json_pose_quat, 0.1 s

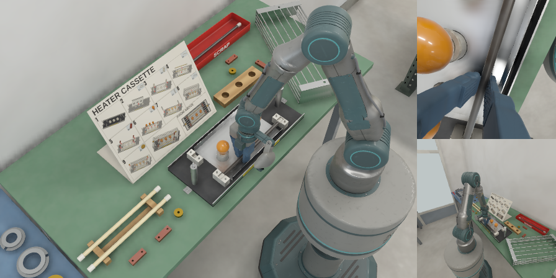R 346 162 24, 0 0 -100, -100 -1 0, 12. Base. Camera -171 858 1347, 41 -41 -82, -72 -69 -2
{"arm": {"position": [0.346, 0.162, 0.024], "rotation": [0.001, -0.710, 0.704, -0.002], "gripper": 0.012}, "base": [0.000, 0.000, 0.000]}

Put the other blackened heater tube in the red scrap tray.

{"arm": {"gripper": 0.008}}
